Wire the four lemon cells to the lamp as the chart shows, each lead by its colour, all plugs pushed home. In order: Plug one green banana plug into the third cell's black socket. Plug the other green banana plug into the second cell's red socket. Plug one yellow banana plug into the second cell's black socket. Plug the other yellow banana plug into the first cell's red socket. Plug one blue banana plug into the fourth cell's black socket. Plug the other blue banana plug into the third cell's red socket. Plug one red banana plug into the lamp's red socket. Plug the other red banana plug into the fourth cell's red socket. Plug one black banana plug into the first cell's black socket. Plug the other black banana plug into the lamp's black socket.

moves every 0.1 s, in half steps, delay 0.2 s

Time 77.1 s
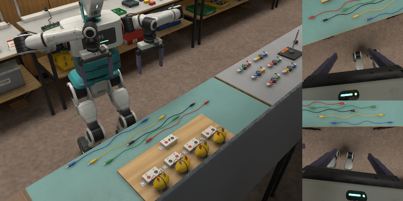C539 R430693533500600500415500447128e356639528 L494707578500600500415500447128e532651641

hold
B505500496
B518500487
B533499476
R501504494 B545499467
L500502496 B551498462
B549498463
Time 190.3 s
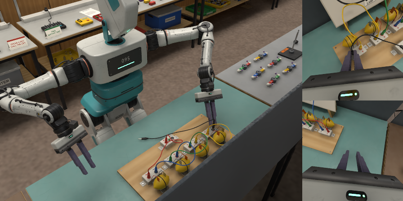C539 R433723419544583465437500422030e339678479 L572743501515581443403500475010e571666610

L500526503504500501500
L500528503
L500530503
L500524503
hold
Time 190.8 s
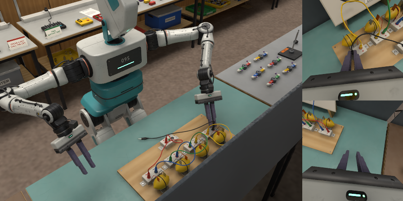C539 R433723419544583464437500422030e339678479 L572747501515581443403501475010e572667609

L500516503
L500508503503500503500
L500502503502500501500
L499496502
hold
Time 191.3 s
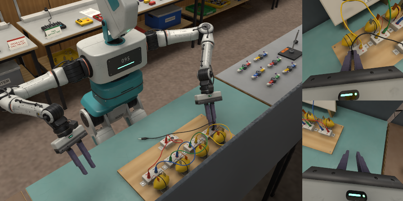C539 R433723419544583465437500422030e339678479 L572747501515581443403500475010e571667609

hold
L499496502500500500512
hold
hold
hold
hold
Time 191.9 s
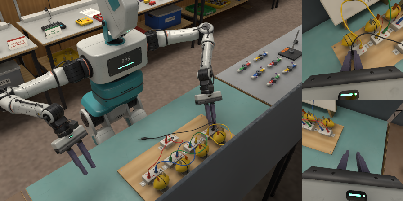C539 R433723419544583465437500422030e339678479 L572746501515581443403500475022e571667609

hold
hold
hold
R511500518502498501500 L498482511
R527502539503496505500 L495462527e494484534
R543504561509488514500 L495442549500496500500e489482559
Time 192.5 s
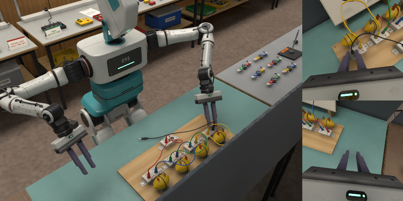C539 R435723421543583466438500422030e339678479 L572743503515581443403500475022e571666611

R554508578516478524500 L503432566500494500508
R563508589521472534500 L522438585502488501500
R566510595523470538500e606430417 L538450599503484503500
R566512597521468540500e628424426 L551464606503482503500
R565512596517468541500e646426439 L559474606503482500500
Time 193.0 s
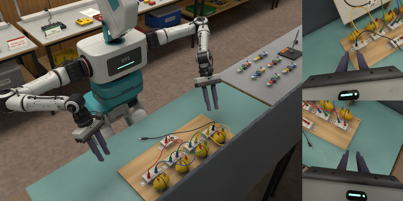C539 R451725444523597489458499409030e358665462 L577727525520581446406500465030e565667634

R566516597516468543500e664442452 L561482601503482500500
R566518597513468543500e677456470 L560488592503484503500
R565522596510468543500e687470492 L549494574503490503500
R566526595507468543500e694488515 L536496553
R565534593505466544500e693508537 L519498527501498498500
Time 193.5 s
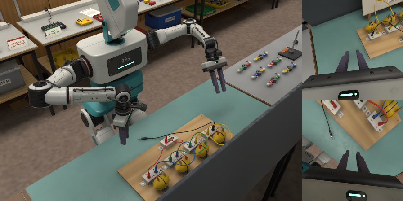C539 R469730471481598502488499401030e405651451 L592723549526582450412499453030e553678653

R563542589501468541500e684528559 L506500508
R555554580498472536500e657546570
R544562565498478527500e624554571
R525558538500486516500 L500500500
R509548514499494504500
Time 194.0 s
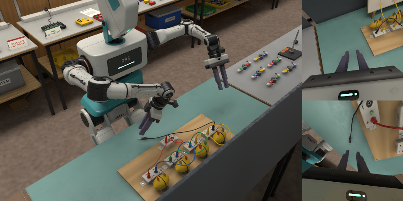C539 R484744493449586493513500401030e451660467 L593723551527583450412500453030e551680655

R502530501
R501514498
hold
R500502500
hold
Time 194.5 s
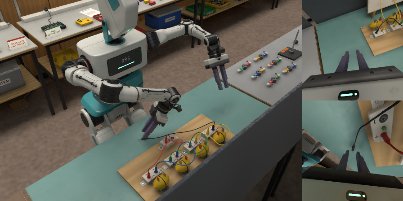C539 R484750493449585492515500401030e455665470 L593723551527583450412500453030e551680655

hold
R501500498
hold
hold
hold
R500510500500502500500
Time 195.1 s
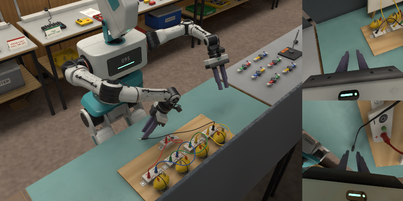C539 R484750493449586492514500401030e455665470 L593723551527583450412500453030e551680655

R500520500500504500500
R500526500500504500500
R500526500500504500500
R500520500
R500514500
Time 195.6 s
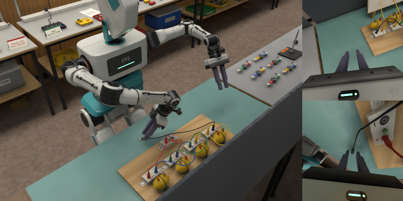C539 R484755493448585494511500401030e456668470 L593723551527583450412500453030e551680655

R500508500
hold
hold
R500500500500500500470
hold
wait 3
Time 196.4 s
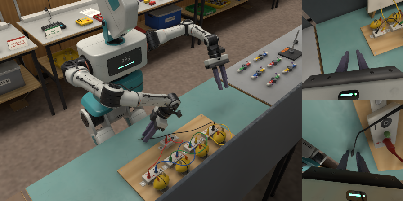C539 R484757493449586494511500401030e456669470 L593723551527583450412500453030e551680655

hold
hold
hold
R500480500
R500458500501502498500e491470495
R503436500502508489500e469446481
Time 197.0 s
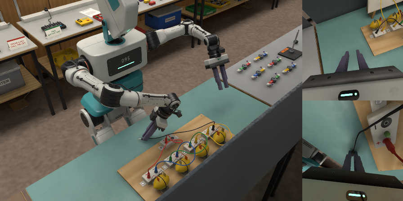C539 R484755493449586494511500401011e455668470 L593723551527583450412500453030e551680655

R506420500501516477500
R506418500502522467500
R508422499500526460500
R513424498497530458500
R518426497497530458500e415446479
